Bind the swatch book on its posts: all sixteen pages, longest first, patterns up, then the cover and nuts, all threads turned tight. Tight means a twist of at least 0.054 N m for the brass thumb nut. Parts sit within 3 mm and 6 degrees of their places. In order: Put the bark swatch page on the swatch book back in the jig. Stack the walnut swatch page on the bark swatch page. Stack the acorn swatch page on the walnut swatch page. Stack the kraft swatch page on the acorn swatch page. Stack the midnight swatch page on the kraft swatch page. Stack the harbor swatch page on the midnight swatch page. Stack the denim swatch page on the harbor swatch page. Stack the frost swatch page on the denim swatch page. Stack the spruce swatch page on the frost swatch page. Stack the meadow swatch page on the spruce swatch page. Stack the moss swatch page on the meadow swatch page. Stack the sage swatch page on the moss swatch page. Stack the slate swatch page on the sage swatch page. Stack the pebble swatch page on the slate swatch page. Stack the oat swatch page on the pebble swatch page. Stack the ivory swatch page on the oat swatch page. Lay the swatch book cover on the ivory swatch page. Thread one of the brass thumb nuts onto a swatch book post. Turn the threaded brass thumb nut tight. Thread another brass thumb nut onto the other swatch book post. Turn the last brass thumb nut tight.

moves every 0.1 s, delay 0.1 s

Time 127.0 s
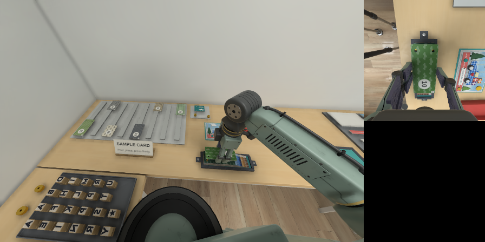C546 R540613313500600500507500600055e586566237 E489547

R500503500
R500505500
R500507500
R500510500e500502499
R500513500
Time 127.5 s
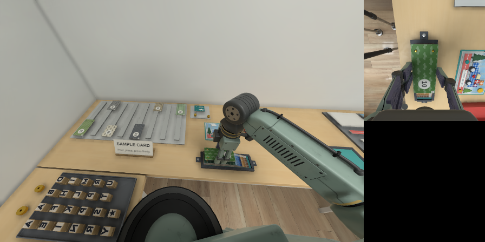C546 R540616313500600500507500600055e586567236 E489547

R500513500
R500510500
R500506500
R500503500500500500510
R500501500500500500505
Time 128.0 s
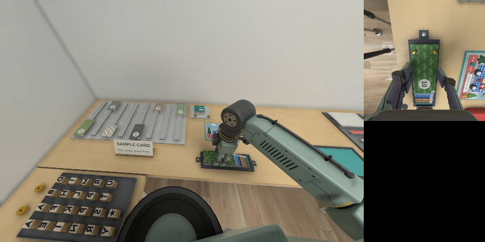C546 R540621313500600500507500600055e587569236 E489547

R500501500
hold
hold
hold
R500494500
R498486500
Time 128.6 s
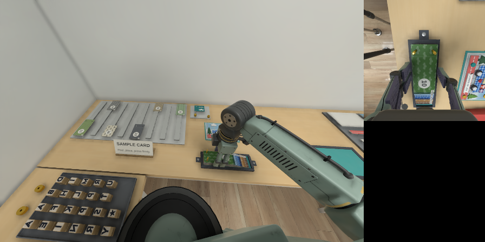C546 R540621313500600500507500600060e587569236 E489547

R492475502500502500500
R484467504500504500500e498475515
R470464508500508500500e496467528
R455467512500512500500e493460540
R443476515500514500500e489459551
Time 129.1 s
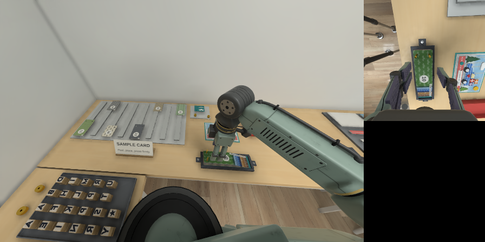C546 R531606316500600501516499599060e585556247 E489547

R436484516500516500500e484462560
R433492516500517501500e481478570
R432497517500517501500e477491576
R432500517500517501500e471500579
R432501517500518501500e464505578
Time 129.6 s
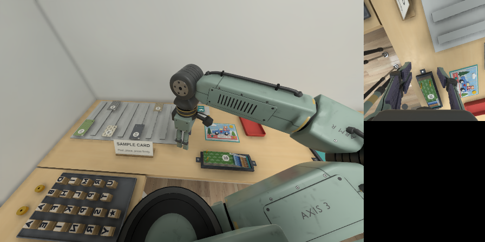C546 R494600325501600500546499589060e574544283 E489547

R432501517500518501500e457508575
R432502517500517501500e451503566
R432501518501517501500e445504560
R431501517501518501500e441499551
R431502517501518501500e439506546
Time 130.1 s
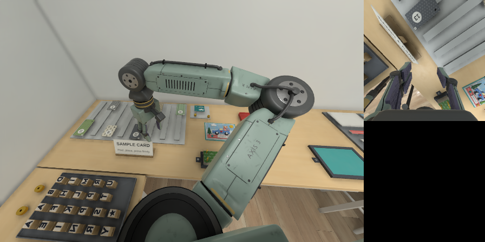C546 R463600333501600500569499573060e547545316 E489547

R432502517501517501500e437507539
R432505518501517501500e436503531
R433507518501517501500e435499523
R434509517501517501500e436500517
R433512517500517501500e435503513
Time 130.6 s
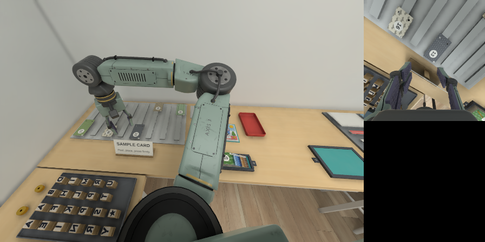C546 R428602341501600500588499548060e514546332 E489547

R434515517501517501500e434507509
R433518518501517501500e433511505
R434521517501517501500e434516501
R437523517501517501500e435517496
R437526517501517500500e433521490
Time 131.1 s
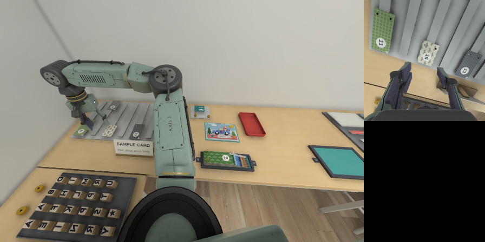C546 R391611350501600499599499517060e479552333 E489547

R440527516501515500500e435521484
R447525514502513501500e441522482
R457521512502511501500
R471515509502508501500
R482511506501505500500
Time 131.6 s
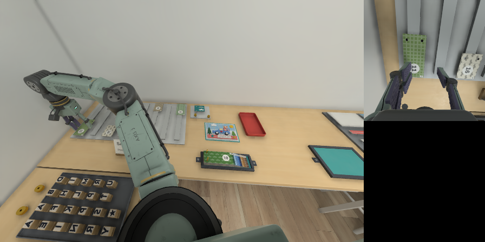C546 R368621356501600499600499496060e450562324 E489547

R492506505
hold
R500501501501500501500
hold
hold
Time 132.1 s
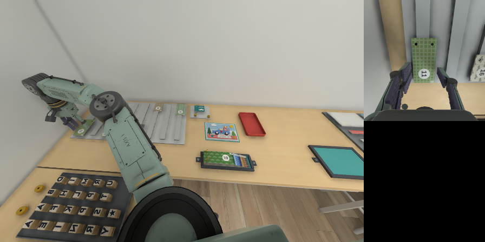C546 R364623357500600500600500493060e448564322 E489547

R499502500
R499505501
R500507501
R500507500
R500506500
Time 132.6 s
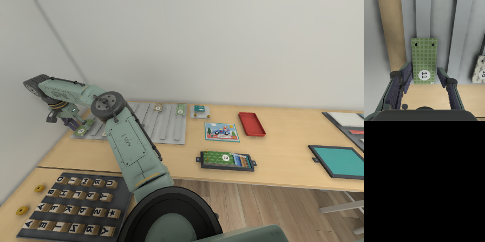C546 R364625357500600500600500493060e448565323 E489547

R500505500
hold
hold
R500500500500500500488
hold
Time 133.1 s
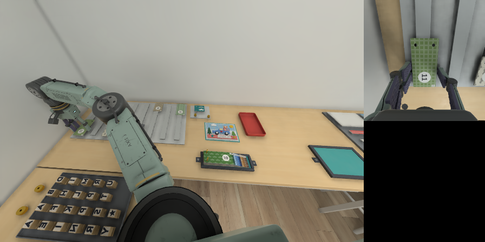C546 R364626357500600500600500493060e448566323 E489547

hold
hold
hold
R500500500500500500492
hold
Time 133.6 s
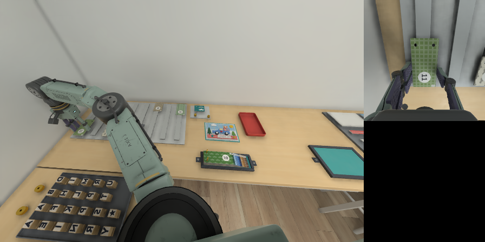C546 R364626357500600500600500493055e448566323 E489547

hold
R500494500
R501487499
R504476499
R509466498500498500500e509479502
R519458496500495500500e522472507
